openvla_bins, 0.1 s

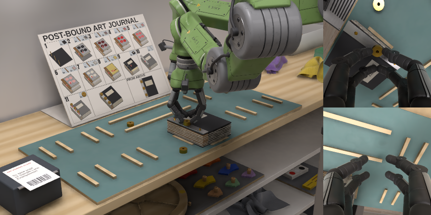R 71 -67 1579, 2 92 38, 53 -33 78, 32, tips 18 -24 147, 18 24 146, -18 24 146, -18 -24 147. L 74 26 1393, 2 92 38, -99 -4 16, 15, tips 19 16 146, 18 -16 146, -18 -7 142, -18 6 143. Base. Camera 626, -2 -92 -38

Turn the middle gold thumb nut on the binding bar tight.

128 128 128 128 128 128 64 128 128 128 128 128 128 128 128 128 128 128 128 130 129 127 129 167 144 1 128 128 128 128 128 128 128 128 128 128 128 128 128 128 128
